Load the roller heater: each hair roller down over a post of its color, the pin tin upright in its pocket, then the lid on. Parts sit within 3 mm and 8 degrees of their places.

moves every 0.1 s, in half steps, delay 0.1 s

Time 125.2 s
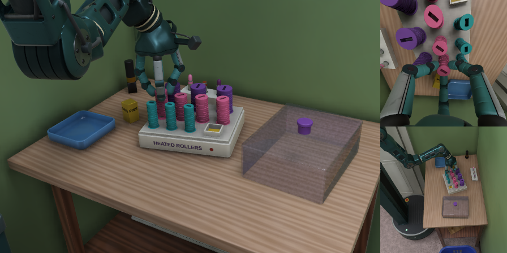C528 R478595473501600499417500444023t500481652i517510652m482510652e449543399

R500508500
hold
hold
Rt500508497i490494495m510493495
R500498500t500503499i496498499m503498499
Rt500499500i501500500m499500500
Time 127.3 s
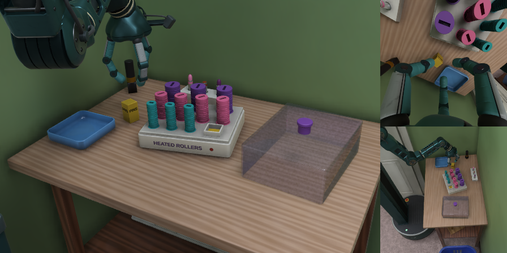C528 R461590486500600500455500411044t500470653i526515653m474515653e447541404

R475544521501478501500
R485550513501486501500
R493542505
R497526500
R500512500
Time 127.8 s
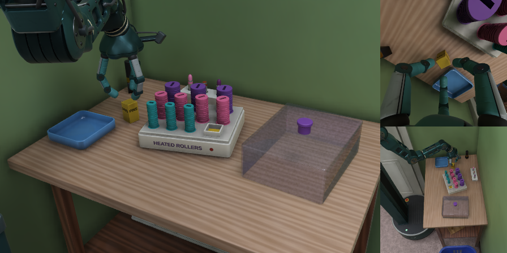C528 R456602490500600500469500405044t500470653i526515653m474515653e446540407

hold
hold
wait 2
R503512500500498500500
R501524501
R501528501
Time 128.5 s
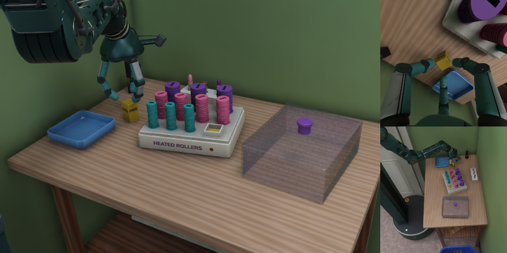C528 R456604490500600500469500405044t500470653i526515653m474515653e446539408

R501526501
R500520500
R500512500
R500506500
R500502500
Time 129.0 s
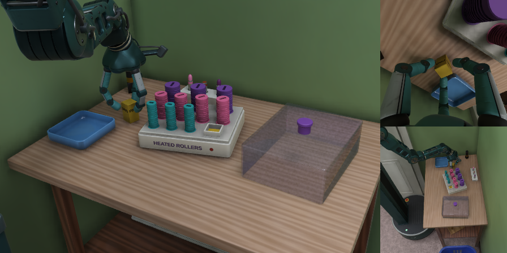C528 R456610490500600500469500405044t500470653i526515653m474515653e446539409

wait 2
Rt500506500i495497500m505497500
hold
Rt500506500i494497500m505497500
Rt500506500i494497500m505497500
Rt500501500i494497500m501499500
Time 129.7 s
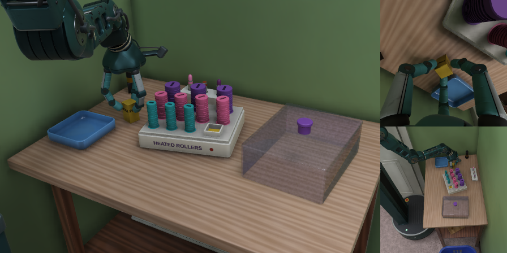C528 R456610490500600500469500405033t500475653i521512653m478513653e446539409

Ri494497499
Rt500505498i496498498m506497498
Rt500510496i493496496m512493495
Rt500514494i489493493m516490492
Ri488493494m516490492
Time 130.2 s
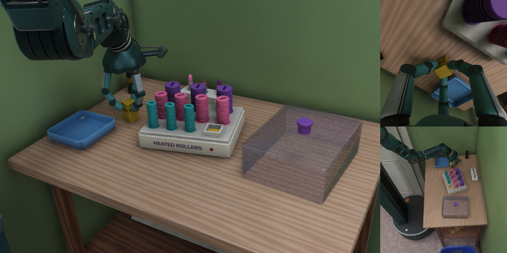C528 R456610490500600500469500405027t500477653i516509652m479512653e446539409

Ri489494494m516490492
Rm515490492
Rm515490492
Ri490494495m515490492
Rm515490492
R500492500m515490492
R500480500m515489492
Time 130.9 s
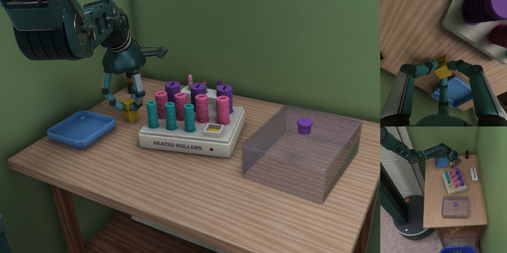C528 R456610490500600500469500405025t500478652i515509652m480512653e446539409

R500458500t500512495m514489492
R500432500m514489492
R503412497m514489492
R504404496499504499500m514489492
R515412487499510499500m514489492
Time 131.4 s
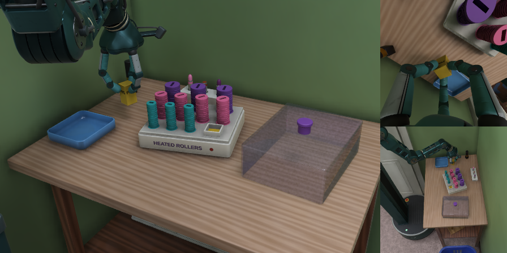C528 R456596490500600501469501405025t500478652i515509652m480512653e446540407

R533430473500520500500m514488492
R548454462499528501500m514488492
R555474458499532501500m514488492
R556488456499532499500m514488492
R555494455499534499500i491494495m514488492
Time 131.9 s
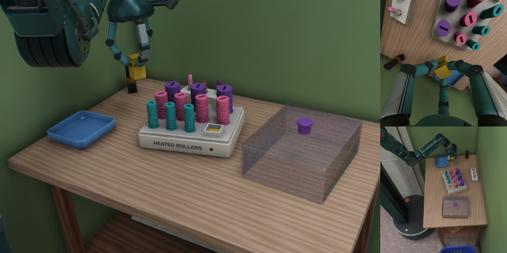C528 R466579483500600501451500413025t500478652i515509652m480512652e448541404

R555498455500534500500m514488492
R556500456500532500500m514488492
R556500456499532499500m514487492
R555500455499534499500i491494496m514487492
R556500456499534499500m514487492
